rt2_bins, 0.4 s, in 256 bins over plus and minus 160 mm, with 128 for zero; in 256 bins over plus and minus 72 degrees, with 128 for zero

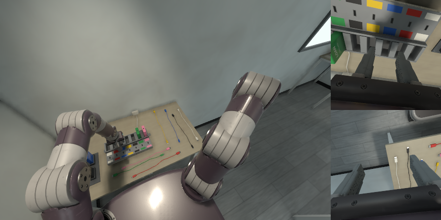R 239 -499 266, 0 0 -100, 0 100 0, 94. L 500 108 136, 24 -1 -97, -1 100 -1, 44. Base. Camera 14 -33 915, 61 -26 -75, -39 -92 0

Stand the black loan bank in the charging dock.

0 128 128 128 128 128 128 0 97 205 128 128 128 128 136 128 128 128
